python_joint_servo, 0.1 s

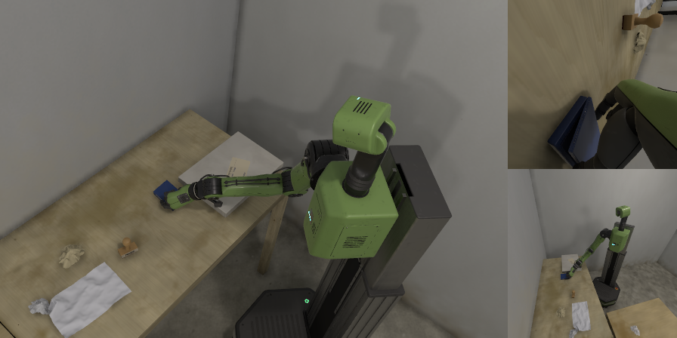R joints -3 26 94 -42 -42, 506 -409 27, 32 -74 -60, 83 52 -21, 45, tips 15 6 124, 15 88 125, 6 44 67, -10 41 60. Torso joints 687. Camera 498 703 1498, -16 -64 -75, -99 12 12
arm.servo_j([-0.060, 0.462, 1.633, -0.728, -0.736])
arm.gripper.move(0.045)
arm.move_thumb(0.015, 0.006, 0.124)
arm.move_index(0.015, 0.088, 0.125)
arm.move_middle(0.006, 0.044, 0.067)
arm.move_ring(-0.010, 0.041, 0.060)
torso.move(0.687)

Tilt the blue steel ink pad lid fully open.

arm.servo_j([-0.007, 0.436, 1.639, -0.875, -0.876])
arm.gripper.move(0.030)
arm.move_thumb(0.015, 0.012, 0.124)
arm.move_index(0.015, 0.083, 0.125)
